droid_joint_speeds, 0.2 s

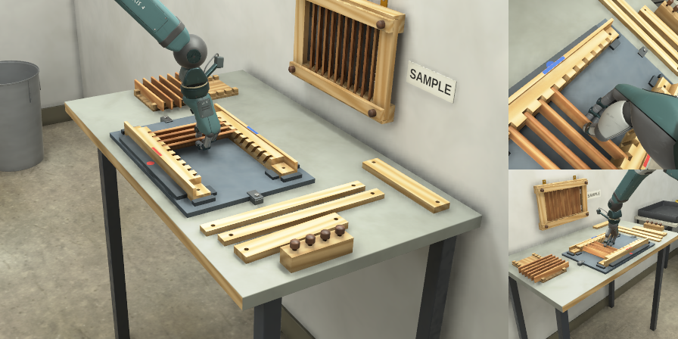R joints 14 60 78 37 76, 660 -111 28, 7 58 -81, 6 -81 -58, 3, tips 14 37 124, 21 55 125, 4 54 125. Torso joints 748. Base. Camera -55 -1528 763, 46 76 -46, 86 -51 1

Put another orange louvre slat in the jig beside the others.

[0.00, 0.00, 0.00, 0.00, 0.00, 1.00, -0.006, -0.023, 0.011, 0.000, 0.018, 0.006, 0.000, 0.005, 0.004, 0.000, 0.000, 0.000, 0.00]
